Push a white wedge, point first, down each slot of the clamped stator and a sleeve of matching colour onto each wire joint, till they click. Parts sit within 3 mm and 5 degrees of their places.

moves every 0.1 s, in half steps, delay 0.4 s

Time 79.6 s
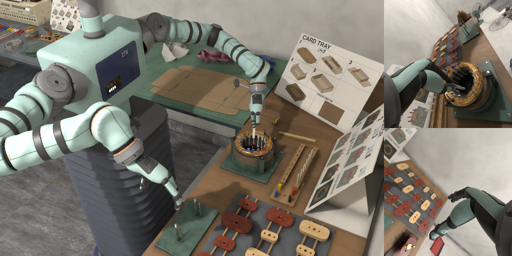C537 R473650386500600500586500448080t513490603i518589604m503590605e380617385 L543704516499600494507507600000t512469605i514458605m505463560e511653604

L499500506
L500500509
L500502509
L500504509
L498504508
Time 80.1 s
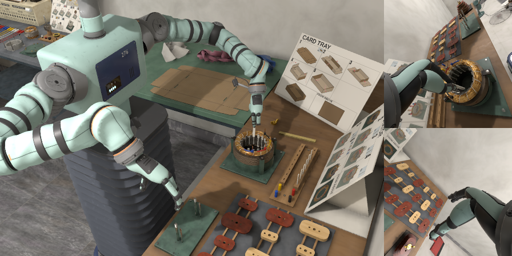C537 R473650386500600500586500448080t513490603i518589604m503590605e380617385 L544704516500600502500498600000t512469605i514458605m505463560e513651603

L499504506501500498500
L499504502
L497506496
hold
hold
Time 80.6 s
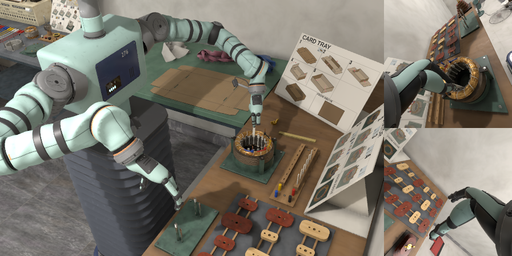C537 R473650386500600500586500448080t513490603i518589604m503590605e380617385 L544706518500600503500497600000t512469605i514458605m505463560e512651604

L498510499t501496499m500500499
L498522499t501498499i500501500
L497524501t500501500i500499500m500500501
L499520502m500500501
L498510499t500502500i500499500
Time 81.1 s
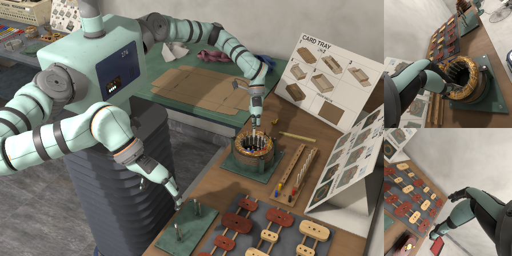C537 R473650386500600500586500448080t513490603i518589604m503590605e380617385 L544708518501600503500497600000t512469605i514458605m505463560e512652603

L497500501t500503500i500498501
L499486502t500504500i499496501
L503472499500498500500t500507500i499490500m500500501
L517462493498490499500t500504499i499492499
L536458487498480499500t500501499m500500502
